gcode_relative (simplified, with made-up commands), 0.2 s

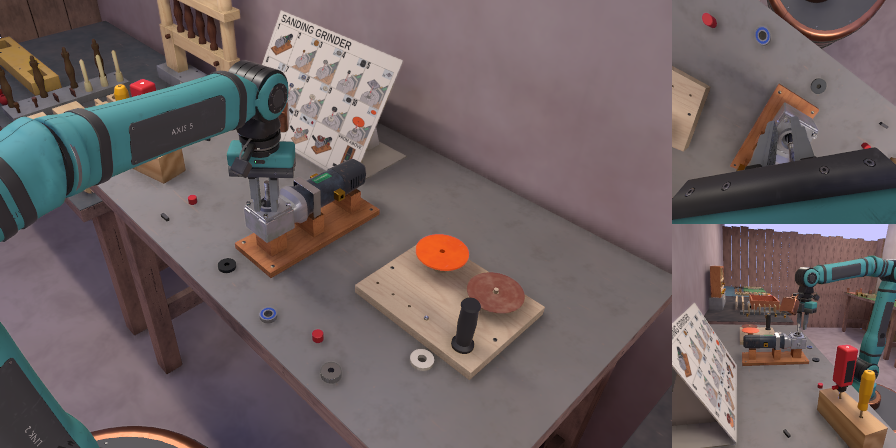R 391 341 153, 0 0 -100, -97 24 0, 20. Base. Camera 341 -538 810, 16 76 -63, 98 -20 0

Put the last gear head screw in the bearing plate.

G91 G1 X27.4 Y-23.1 Z12.5
